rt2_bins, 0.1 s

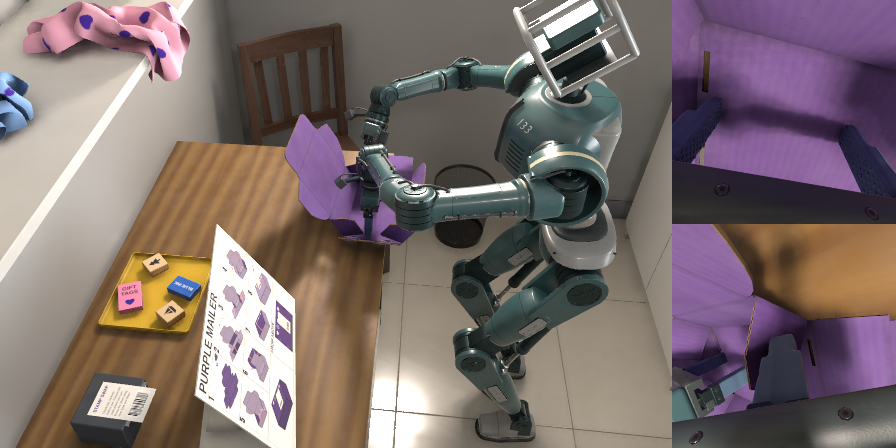R 505 -157 878, 23 62 -75, -5 -76 -64, 0. L 463 18 835, 1 0 -100, -5 -100 0, 104. Base. Camera 374 1310 2009, 11 -73 -68, -99 -12 -2

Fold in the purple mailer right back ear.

0 131 140 124 123 119 120 255 128 128 128 128 128 128 13 128 128 128
